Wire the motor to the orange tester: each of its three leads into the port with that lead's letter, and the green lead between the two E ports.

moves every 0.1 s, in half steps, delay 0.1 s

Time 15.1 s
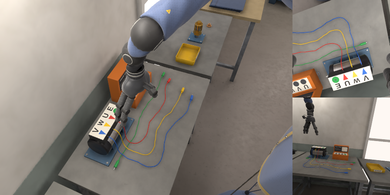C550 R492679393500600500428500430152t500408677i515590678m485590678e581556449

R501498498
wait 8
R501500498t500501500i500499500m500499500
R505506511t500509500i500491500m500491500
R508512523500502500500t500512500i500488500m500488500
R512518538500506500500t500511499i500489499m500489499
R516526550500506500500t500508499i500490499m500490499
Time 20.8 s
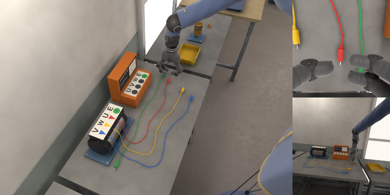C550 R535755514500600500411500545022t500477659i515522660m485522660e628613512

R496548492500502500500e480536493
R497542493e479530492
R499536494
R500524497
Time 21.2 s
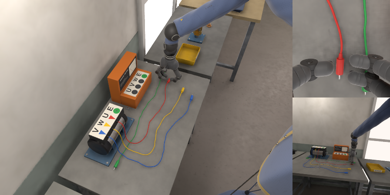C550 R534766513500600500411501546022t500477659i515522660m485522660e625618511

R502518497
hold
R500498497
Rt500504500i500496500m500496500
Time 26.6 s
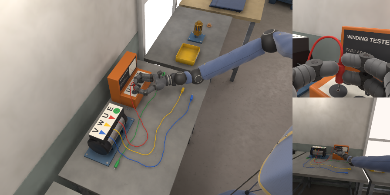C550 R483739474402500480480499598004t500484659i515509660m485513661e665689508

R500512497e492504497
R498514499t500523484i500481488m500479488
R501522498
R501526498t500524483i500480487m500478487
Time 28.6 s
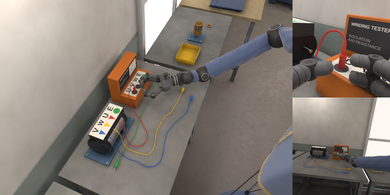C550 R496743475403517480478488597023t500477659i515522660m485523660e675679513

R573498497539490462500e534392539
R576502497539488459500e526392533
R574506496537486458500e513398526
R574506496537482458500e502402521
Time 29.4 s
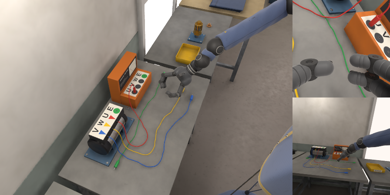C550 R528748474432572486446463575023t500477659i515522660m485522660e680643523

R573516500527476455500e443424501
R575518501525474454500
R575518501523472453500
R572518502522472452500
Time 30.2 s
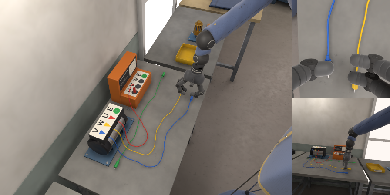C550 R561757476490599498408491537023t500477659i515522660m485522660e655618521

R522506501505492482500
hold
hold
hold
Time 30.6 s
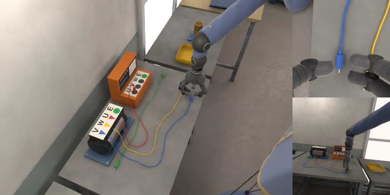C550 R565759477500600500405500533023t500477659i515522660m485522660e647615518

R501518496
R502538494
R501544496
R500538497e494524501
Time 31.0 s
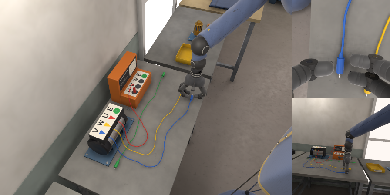C550 R566764476501600500405501532023t500477659i515522660m485522660e646618518

R500526497
R501516496
hold
hold
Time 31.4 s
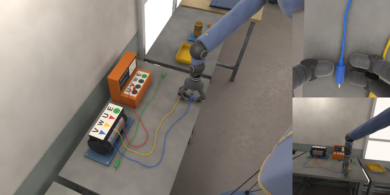C550 R566770476501600500405500532023t500477659i515522660m485522660e644622518

Rt500503500i500495500m500496500
Rt500504500m500495500
Rt500504500i500494500m500495500
Rt500504500i500494500m500495500
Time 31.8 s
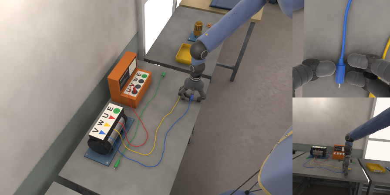C550 R566770476500600500405500532015t500481659i515518660m485517660e644622518

Rt500503500i500494500m500495500
Rt500504500i500494500m500495500
Rt500499500i500494500m500500499
Ri500494500m500501500
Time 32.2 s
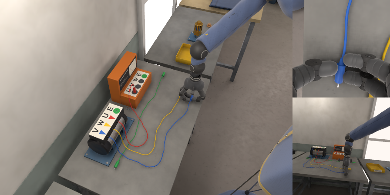C550 R566770476500600500405500532007t500483659i515512661m485514660e644622518

Rt500504498i500497498m500496499
Rm500496499
Rt500505498m500496499
hold
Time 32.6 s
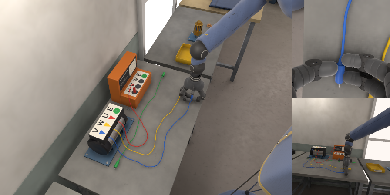C550 R566770476500600500405500532006t500483659i515510660m485514660e644622518

Ri500498499
hold
hold
R496484499498504506500
R488468499496508512500
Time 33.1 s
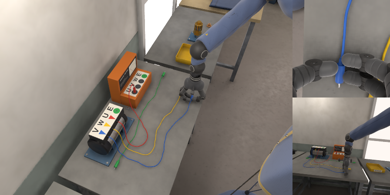C550 R566770476500600500405500532006t500483659i515510660m485514660e644622518

R472452502494514523500
R453444504490520532500t500505497i500497498m500496498e581502518
R435438508484524537500e586508517
R419434511480526542500e592524516
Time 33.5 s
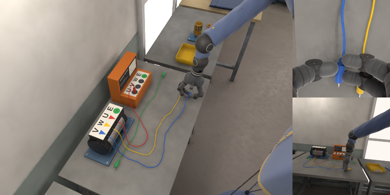C550 R557760477481598495412485545005t500484659i515510660m485513660e661621522

R410436513479528544500t500506497i500496498m500494498e584536513
R410444513476528544500
R409450512472524546500e568560504
R409454512469524547500t500508496i500494497m500493497e562566502
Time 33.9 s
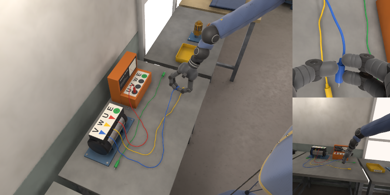C550 R540748480454588488428471562005t500484659i515510660m485513661e672626523

R413458510468522546500e546572498
R410462510465522546500
R414474508463520545500t500509495i500493496m500492496
R415480506461518546500
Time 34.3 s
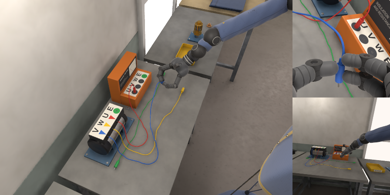C550 R517738483424562480453469583005t500484659i515510660m485513661e681645522

R416486505458516546500t500510494i500492496m500491495e492610480
R421492505458514546500
R424498503459510544500t500511494m500490495
R434506500460508540500t500512493i500491495
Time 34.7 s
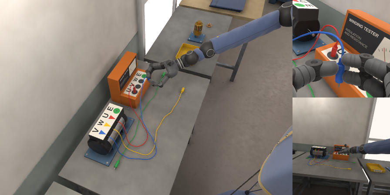C550 R499735485407528475470484594005t500484659i515509660m485513661e677668517

R447510499466506535500e461612455
R462510498473504528500t500513492i500490494m500489494e464588460
R481506496486502517500
hold
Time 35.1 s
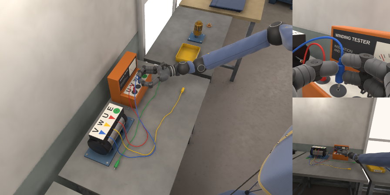C550 R489736485403504474474499597005t500484659i515509660m485513661e671683511

R500496497t500514492i500489494m500488494
R500498497499502502500
Rt500515491i500488493m500487493
hold
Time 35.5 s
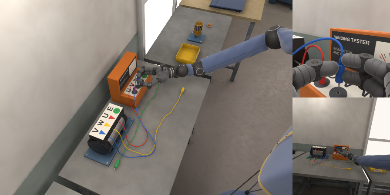C550 R488737485403500475475501597004t500484659i515509661m485513661e670686510

Rt500516490m500486492
hold
R501496496t500517489i500487492m500485492
R499500494502500501500
R499506494504500501500t500518488i500486491m500484491
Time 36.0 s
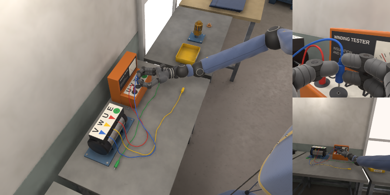C550 R488737485403500475475501597004t500484659i515509661m485513661e670686510

R498510496504500501500
R500510497
R500512497t500519488i500485491m500483491
R500510497
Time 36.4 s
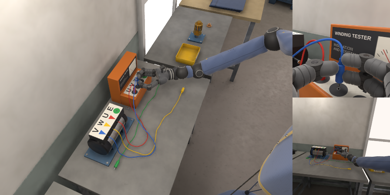C550 R488740485403500475475498597004t500484659i515509661m485513661e669688509

R501512496t500520487i500484490m500482490
R501518496
R500524497t500521485i500483489m500481489
R500526497500500500500e489514492
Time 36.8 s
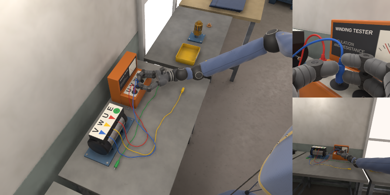C550 R487743484403499475475498597004t500485659i515509661m485513661e669690507

R501526498
hold
Rt500523484i500482488m500480488
hold
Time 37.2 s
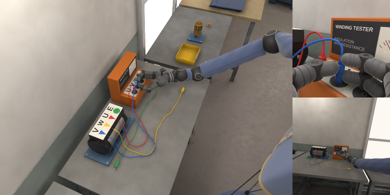C550 R487744484403499475475498597004t500485659i515509661m485513661e668691507

Ri500481488m500479488
R501514498t500520486i500484490m500483490
R501504496t500509494i500496495m500494495
R501502496t500496499i500509498m500506498
Rt500492500i500513499m500509499
R504500498t500490501i500513501m500509501
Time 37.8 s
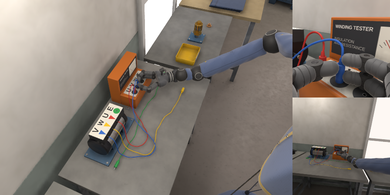C550 R487744484403500475475498597008t500483658i515513659m485515659e668690507

R507496500t500494500i500507501m500508501
R518496503t500499499i500502500m500506500
R531496505500500500500
R541494504510500492500t500501500m500501500
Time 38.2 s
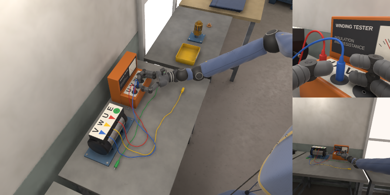C550 R490744485403500475475498597025t500476658i515522660m485524660e672690508

R546488501521498481500m500499500e536430535
R553486498531496470500m500497500e537398545
R558490497541494463500e535384544
R562498499543490459500e527382538
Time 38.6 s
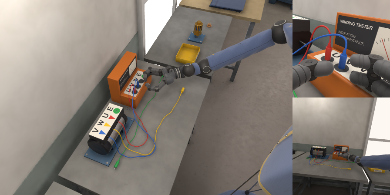C550 R501743486405519476473486595024t500477658i515522660m485523660e681671516

R563502500543488457500e511382532
R562508502542484454500
R561508504541482453500
R561510504536480452500
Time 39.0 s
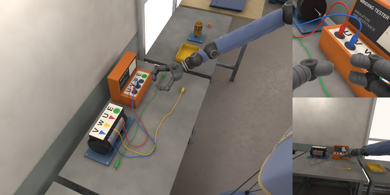C550 R513745486416550479460469586023t500477658i515522660m485522660e683653521

R564514503534478451500e450402509
R564516503534478451500e436406504
R564516506533476450500e425414499
R564520506528476449500
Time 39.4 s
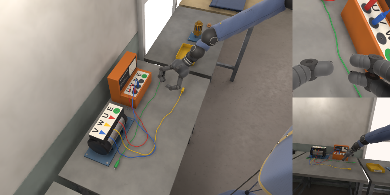C550 R530750488444582486434467568023t500477658i515522660m485522660e672629523

R565520509526474450500e404430487
R565522509524474448500
R563522508521476449500
R555520505515480454500
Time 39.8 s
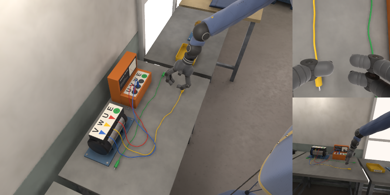C550 R545755491478597494414483548023t500477658i515522660m485522660e653617520

R543514505511484464500
R528510502507490476500e444484483
hold
hold
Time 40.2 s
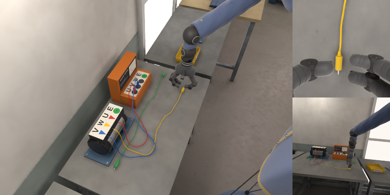C550 R554759492499600499408500539023t500477658i515522660m485522660e643613517

R500496497
hold
R500510497
R500530497
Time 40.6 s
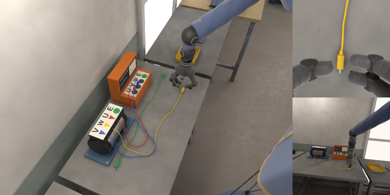C550 R554759492500600500408500539023t500477658i515522660m485522660e642613517

R500540497
R500538497
R501530498503500500500e500544503
R501520498e508544506
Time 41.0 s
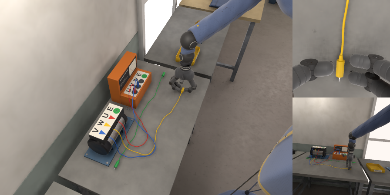C550 R554767492501600500408501539023t500477658i515522660m485522660e640619517

R501510498e508530506
hold
hold
hold
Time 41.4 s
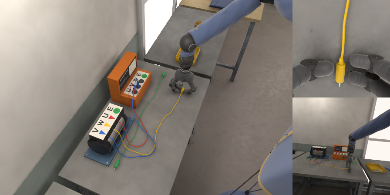C550 R554770492501600501408500539023t500477658i515522660m485522660e641625517

Rt500504500i500495500m500495500
hold
Rt500504500m500495500
Rt500503500i500495500m500495500
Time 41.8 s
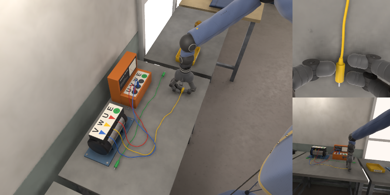C550 R554770492501600501408500539016t500480658i515518660m485518660e641625517

Rt500503500m500495500
Rt500503500i500495500m500495500
Rt500504500i500495500m500495500
R500498497t500499500i500495500m500501500
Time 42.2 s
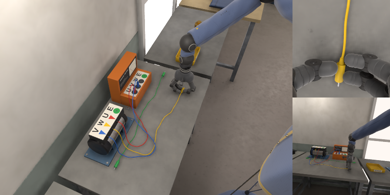C550 R554770492501600501408500539007t500484659i515512660m485513660e641625517

Ri500495501
Rt500501499i500500499m500499499
Rt500512494i500494496m500490496
Rt500520488i500488491m500484491
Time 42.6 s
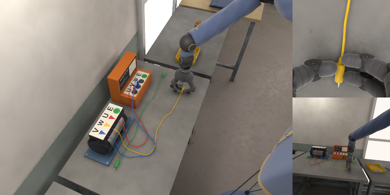C550 R554770492501600501408500539006t500483659i515510660m485514660e641625517

Rt500524484i500482488m500480488
Ri500481488m500479488
hold
Rt500524483m500478487
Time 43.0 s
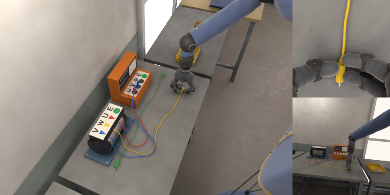C550 R554770492501600501408500539005t500485659i515510660m485514661e641625517

Ri500480487
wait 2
R498488499499502504500
R494474498499504509500
R486460500499512519500
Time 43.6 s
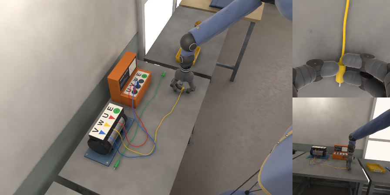C550 R553768492499600500408499540005t500485659i515510661m485514661e642625518

R474450502497520529500
R462444502492526539500e593508521
R451440504491530545500e597514519
R441440505487532547500
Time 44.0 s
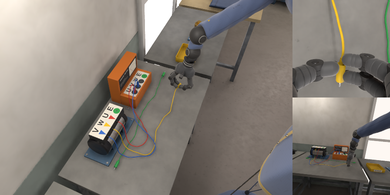C550 R544756493472596499421477556005t500485659i515510661m485514661e662624522

R436442504483532549500
R436448504479532551500
R436452504476532552500e584562503
R436458504474528550500e566568497
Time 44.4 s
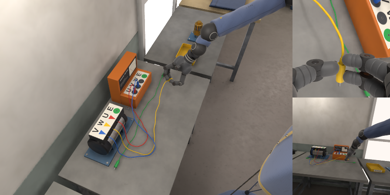C550 R531746494444583497444464575004t500485659i515510661m485514661e675632523

R433462502472526551500e556582493
R433468502470524553500e544590489
R433474502468522553500e528596485
R431482501465518554500e509606480
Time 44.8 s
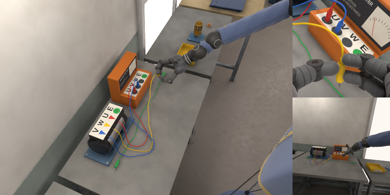C550 R516738495418557496473467590004t500485659i515510661m485514661e686646522

R432488499465514554500e491612474
R433496497464512551500e476618468
R435502498464510551500e463622462
R442508496469506547500
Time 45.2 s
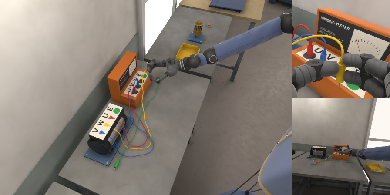C550 R501735496403523495491487599004t500485659i515510661m485514661e684667518

R455510495476504537500
R473506496486502524500
hold
R499500494
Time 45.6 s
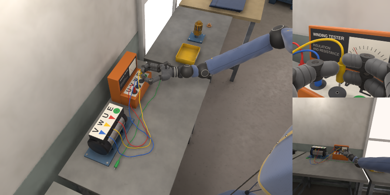C550 R492737496400501495495500600004t500485659i515510661m485514661e676686511

R500498497499502502500
hold
hold
hold
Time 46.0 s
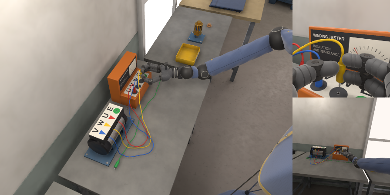C550 R492737495400500495495501600004t500485659i515510661m485514661e676687510

R501504496504500501500
R500510493506500502500
R500512493
R501510496
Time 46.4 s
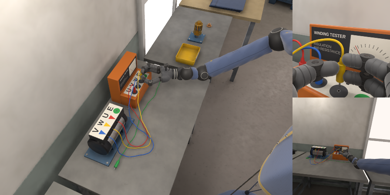C550 R492739495400499495495498600004t500485659i515510661m485514661e675688509

R500510497
R500512497e491504496
R500516497
R500520497
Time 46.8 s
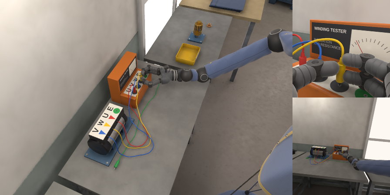C550 R492741495400499495495498600004t500485659i515510661m485514661e675690508

R500524497
R501526498
R501520498
hold
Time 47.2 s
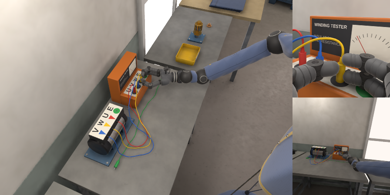C550 R492744495400498495495498600004t500485659i515510661m485514661e674692507

hold
R501510498t500521485i500482488m500479488
R502504497t500510492i500493493m500490493
R502502497t500496499i500507498m500503498
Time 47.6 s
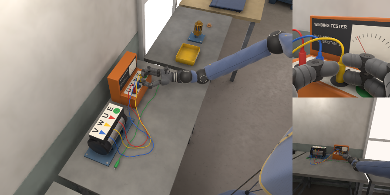C550 R492744495400499495495498600004t500485659i515510661m485514661e674692507

Rt500491501i500511499m500508499
R505502496t500490501i500512500m500509500
R510498497t500494500i500507501m500508501
R524498500t500499500m500506501
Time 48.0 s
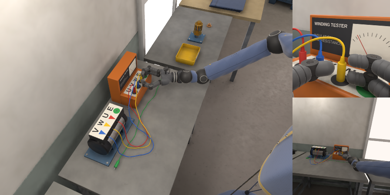C550 R492744495400499495495498600022t500477659i515521660m485521660e674691507

R538498502502500497500t500501500e529484511
R541494507513500485500e533450526
R540488516526498474500m500499500e535420537
R538488522536494462500m500498500
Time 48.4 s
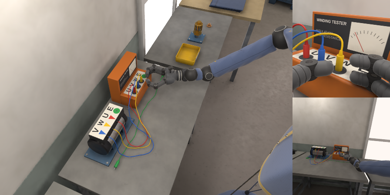C550 R500744496400507496495491599024t500477659i515522660m485525660e680686510

R539492525541490456500m500497500
R538494529543488452500e511382537
R534500531542484451500e490382532
R530500533538480449500
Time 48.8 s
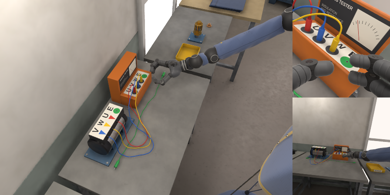C550 R509744503408539496482465592023t500477659i515522660m485522660e686664519

R529504532537478448500
R527506534535476446500e433398512
R525510534531474446500e413402505
R520512534527472444500e399408498
